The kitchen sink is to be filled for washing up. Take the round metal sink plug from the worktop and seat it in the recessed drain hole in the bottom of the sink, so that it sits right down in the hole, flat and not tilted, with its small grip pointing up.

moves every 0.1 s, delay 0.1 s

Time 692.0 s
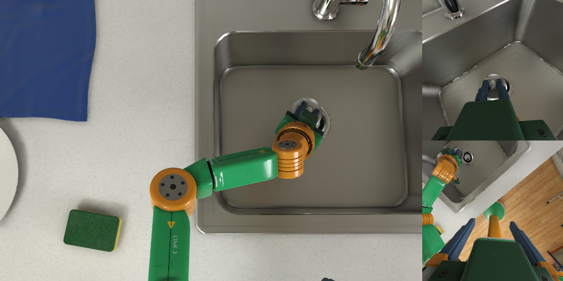C580 R544657217499600500571500430080e554616170 L552740304534577554585500447019e486682254

L519530497501505500500
L513521497501503500500
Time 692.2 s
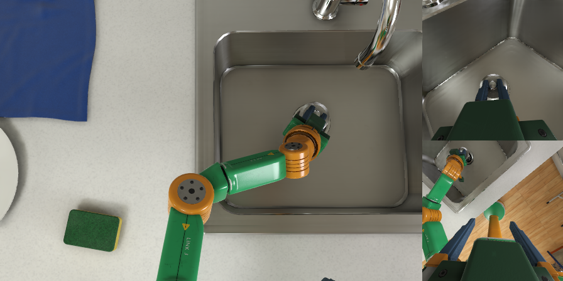C580 R544657217499600500571500430080e554616170 L557749304537577552582500443019e492686252

L507511498
hold
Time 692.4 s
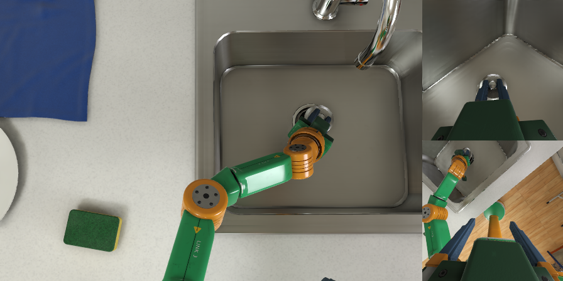C580 R544657217499600500571500430080e554616170 L561754304538577552581500441019e497689250

hold
hold
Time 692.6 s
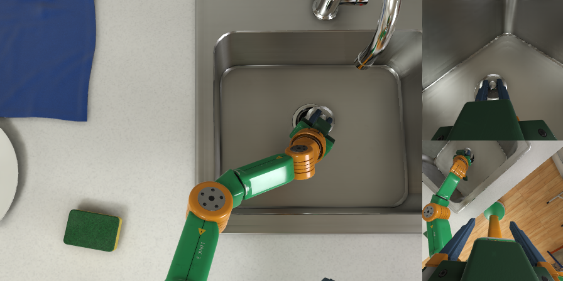C580 R544657217499600500571500430080e554616170 L561755304538577552580500441019e498689249

hold
hold
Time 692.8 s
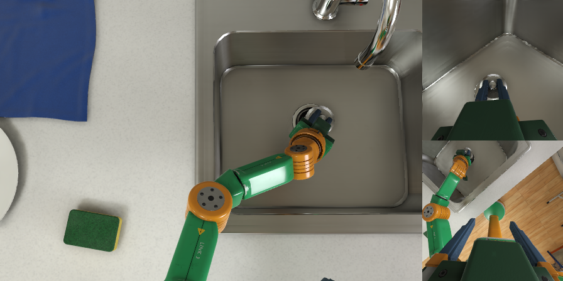C580 R544657217499600500571500430080e554616170 L561755304538577552580500441019e498689249

L499501499
L497503499
L496505499
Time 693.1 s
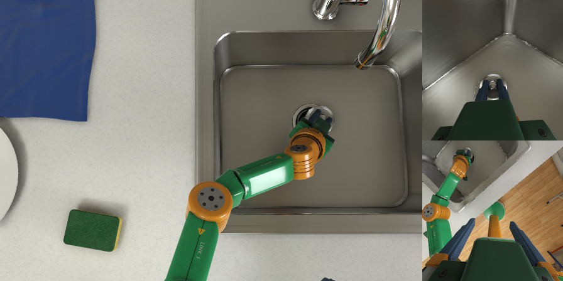C580 R544657217499600500571500430080e554616170 L561755304538577552580501440019e498689249

L496504499
L497503498
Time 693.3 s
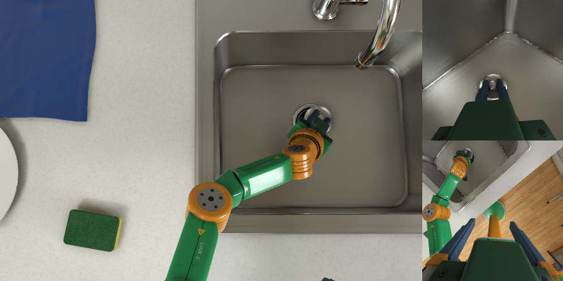C580 R544657217499600500571500430080e554616170 L560757304538577552580501441019e498690249

L497503498
L497504498
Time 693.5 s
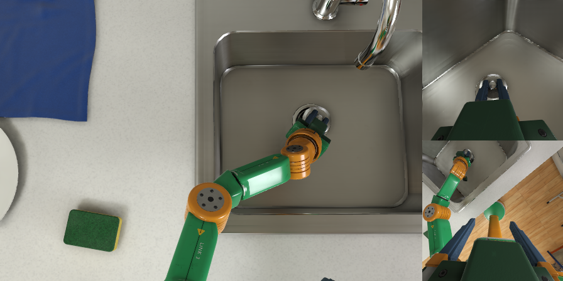C580 R544657217499600500571500430080e554616170 L560757304538577552580501440019e497690249

L496504499
L496504499
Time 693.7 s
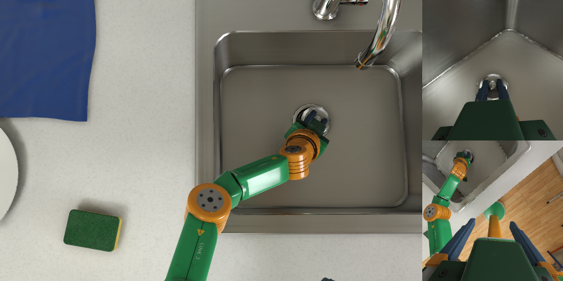C580 R544657217499600500571500430080e554616170 L559758304538576552580501440019e497690249

L497504498
L499504498
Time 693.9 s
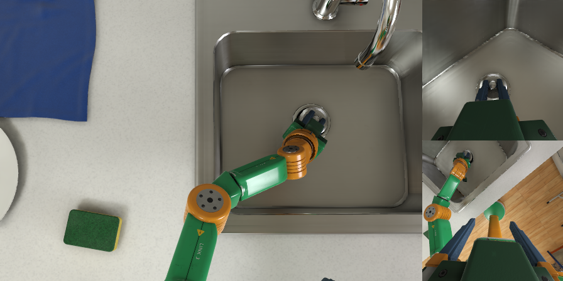C580 R544657217499600500571500430080e554616170 L558760304538576552580501441019e497691249

L499504498
L499505498
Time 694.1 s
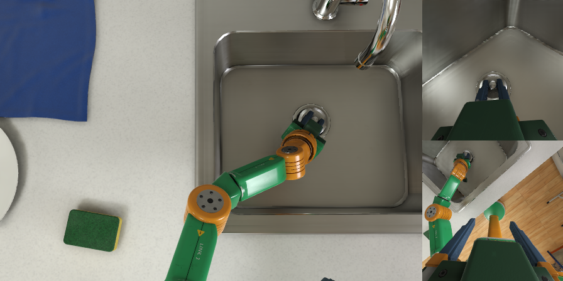C580 R544657217499600500571500430080e554616170 L558761304538576552580501441019e497691248

L500505498
L500505498
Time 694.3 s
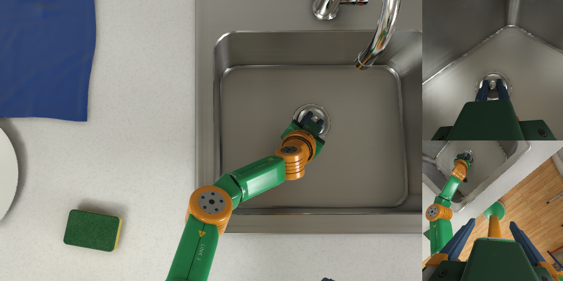C580 R544657217499600500571500430080e554616170 L558762304538576552580501441019e498692248

L500499498
hold
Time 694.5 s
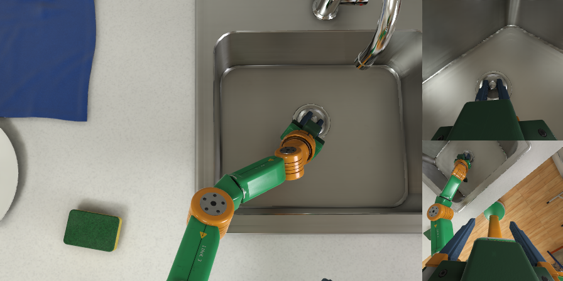C580 R544657217499600500571500430080e554616170 L558762304538576552581500441019e499692247

hold
hold
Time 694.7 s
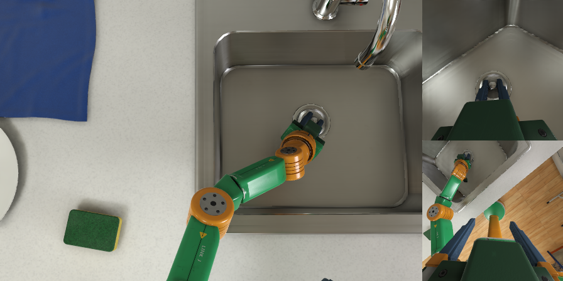C580 R544657217499600500571500430080e554617170 L558762304538577552580501441019e499692247

hold
hold
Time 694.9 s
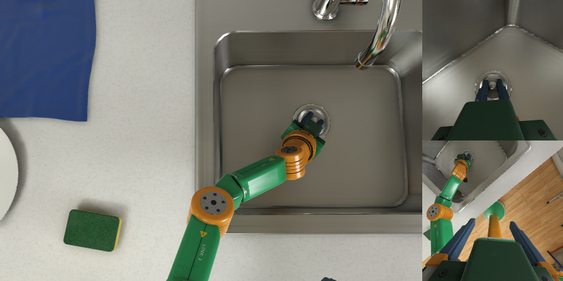C580 R544657217499600500571500430080e554616170 L558762304538577552580501441019e498692247

L499499498500500500521
hold
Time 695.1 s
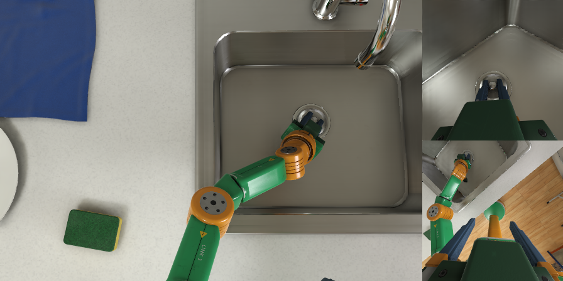C580 R544657217499600500571500430080e554616170 L558762304538577552580501441019e498692247

hold
hold
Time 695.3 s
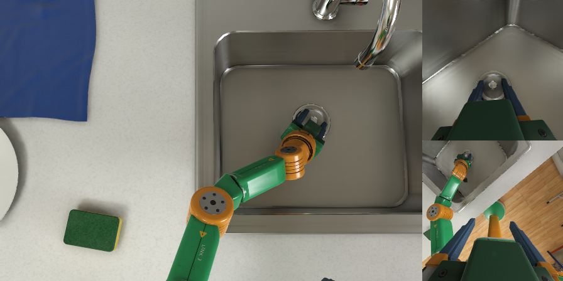C580 R544657217499600500571500430080e554616170 L558762304538577552580501441040e498692248

L500496498
L500485498
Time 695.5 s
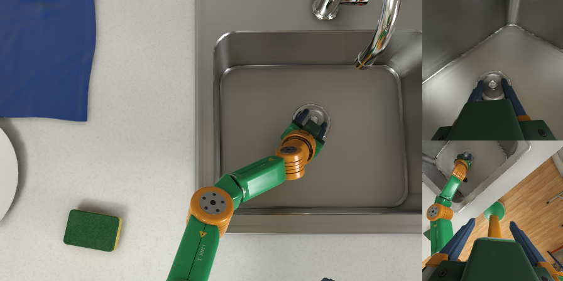C580 R544657217499600500571500430080e554616170 L558762304538577552580501441040e498692248

L499473498
L498460498
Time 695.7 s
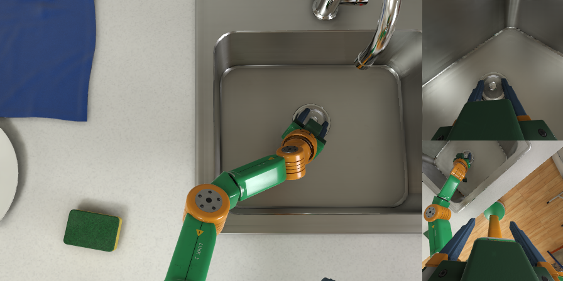C580 R544657217499600500571500430080e554616170 L558758304538577552580501441040e497691249

L497451496
L496447495
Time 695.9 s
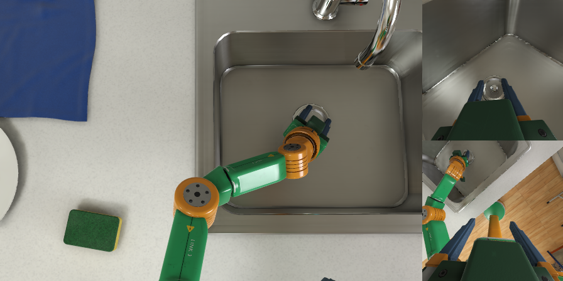C580 R544657217499600500571500430080e554616170 L557749304538577552580501440040e493688251

L496448494
L497455494
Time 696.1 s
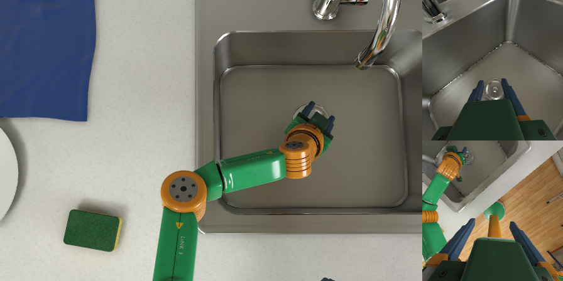C580 R544657217499600500571500430080e554616170 L557738303538577552580501440040e488684253

L497466495
L498481497e498491503
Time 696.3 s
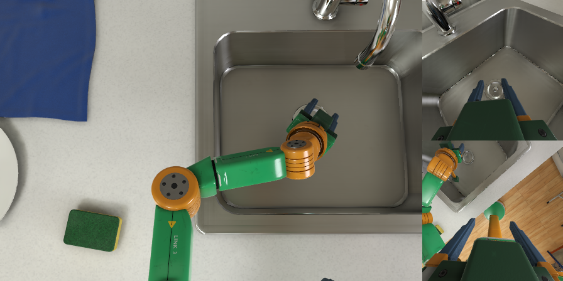C580 R544657217499600500571500430080e554616170 L556729302538577552580501440040e486680255

Le501494502
hold
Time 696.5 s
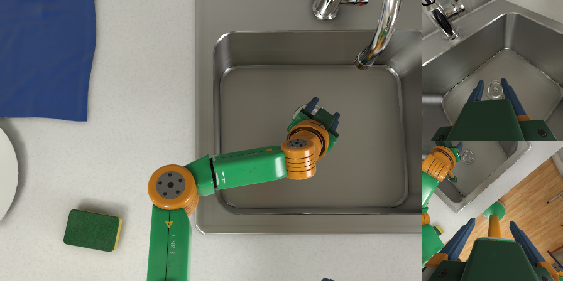C580 R544657217499600500571500430080e554616170 L556726301538577552580501440040e485678256

hold
hold
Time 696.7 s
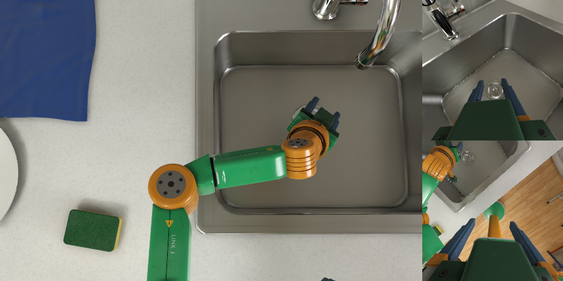C580 R544657217499600500571500430080e554616170 L556726302538577552580500440040e485677256

hold
hold
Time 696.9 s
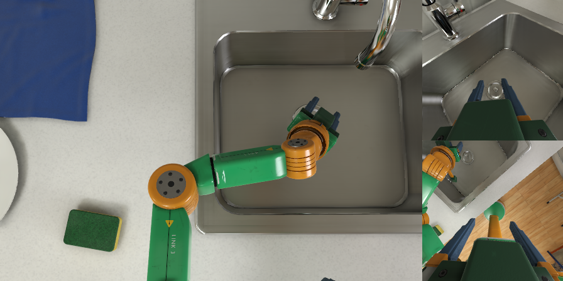C580 R544657217499600500571500430080e554616170 L556726302538577552580501440040e485677256

hold
hold
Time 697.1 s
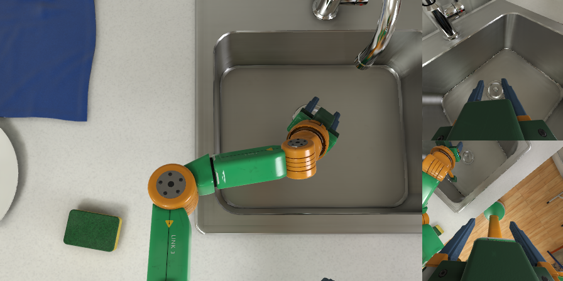C580 R544657217499600500571500430080e554616170 L556726302538577552580501440040e485677256

hold
hold
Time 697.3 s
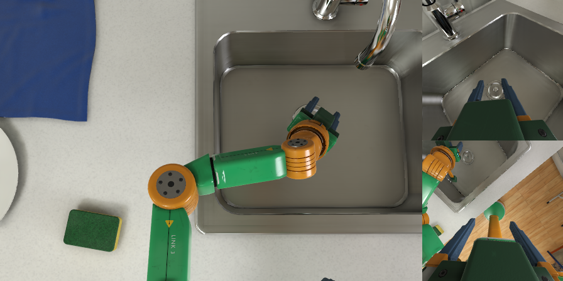C580 R544657217499600500571500430080e554616170 L556726302538577552580501440040e485677256

hold
hold
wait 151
done
